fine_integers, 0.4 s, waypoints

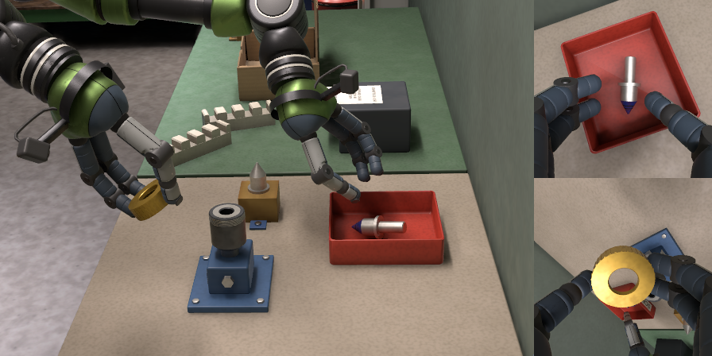R 533 -32 180, 42 18 -89, -89 25 -38, 42, tips 0 -31 145, 12 28 146, -12 28 146. L 658 249 83, 59 7 -81, -5 -99 -12, 37, tips 0 28 145, 12 -27 147, -12 -27 147. Camera 998 -705 598, -39 80 -45, 91 42 -5
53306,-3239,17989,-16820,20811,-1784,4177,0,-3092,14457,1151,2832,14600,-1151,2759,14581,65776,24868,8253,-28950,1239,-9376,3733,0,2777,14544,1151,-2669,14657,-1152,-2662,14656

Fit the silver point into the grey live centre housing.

53295,-3245,18029,-16815,20808,-1779,2711,0,-92,13452,1151,572,13896,-1151,598,13893,55497,25535,10515,-30973,-1717,-2716,3750,0,2802,14552,1152,-2681,14651,-1151,-2676,14654
